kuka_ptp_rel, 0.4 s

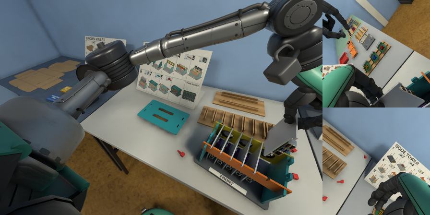R joints 101 100 -58 129 94 -85 30, 380 -356 1129, 0 0 -100, 100 1 0, 12, tips 15 34 125, 24 60 126, 6 61 125, -10 40 66, -21 39 60. L joints 98 18 -74 97 97 -67 -25, 425 -129 1061, 18 -6 -98, 18 98 -2, 0, tips 15 -40 124, 24 -53 126, 6 -53 125, -10 -43 56, -22 -41 51. Torso joints 234. Base. Head 28 37. Camera 136 40 1290, 62 37 -69, 46 -88 -6

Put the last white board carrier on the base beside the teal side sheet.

R: PTP_REL {A1 0.05, A2 -0.01, A3 0.07, A4 -0.02, A5 0.05, A6 -0.07, A7 -0.01}
R: GRIP(12.1)
L: PTP_REL {A1 -1.76, A2 -0.79, A3 -1.11, A4 3.88, A5 -2.62, A6 2.37, A7 2.91}
